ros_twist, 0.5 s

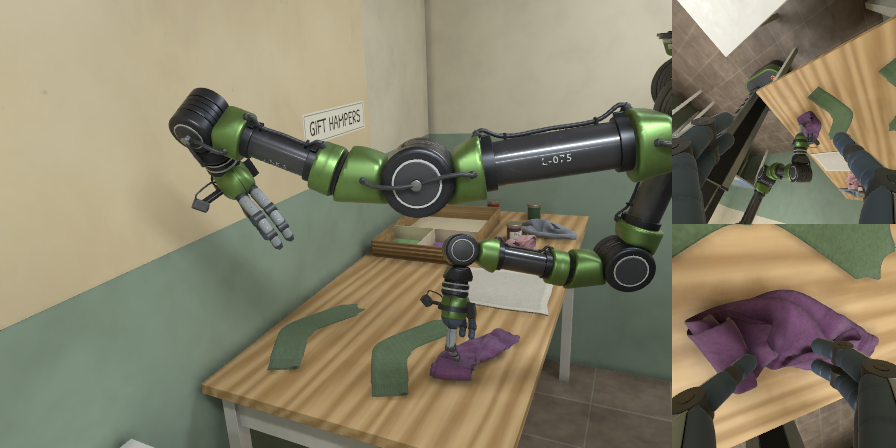R 499 -51 841, -2 -30 -95, -6 -95 30, 54, tips 0 -36 145, 12 35 146, -12 35 146. L 716 330 1217, -42 -21 -88, 76 -62 -21, 100, tips 0 59 145, 12 -58 147, -12 -58 147. Base. Camera 163 1040 1500, 49 -82 -29, -87 -49 -8

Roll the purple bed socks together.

right_twist: {linear: {x: -0.001, y: 0.056, z: 0.027}, angular: {x: 0.29, y: -0.02, z: 0.00}}
right_gripper: {position: 0.055}
right_thumb: {thumb_x: 0.000, thumb_y: 0.000, thumb_z: 0.000}
right_index: {index_x: 0.000, index_y: 0.000, index_z: 0.000}
right_middle: {middle_x: 0.000, middle_y: 0.000, middle_z: 0.000}
left_twist: {linear: {x: 0.000, y: 0.000, z: 0.000}, angular: {x: 0.00, y: 0.00, z: 0.00}}
left_gripper: {position: 0.100}
left_thumb: {thumb_x: 0.000, thumb_y: 0.000, thumb_z: 0.000}
left_index: {index_x: 0.000, index_y: 0.000, index_z: 0.000}
left_middle: {middle_x: 0.000, middle_y: 0.000, middle_z: 0.000}
cmd_vel: {linear: {x: 0.000, y: 0.000}, angular: {z: 0.000}}
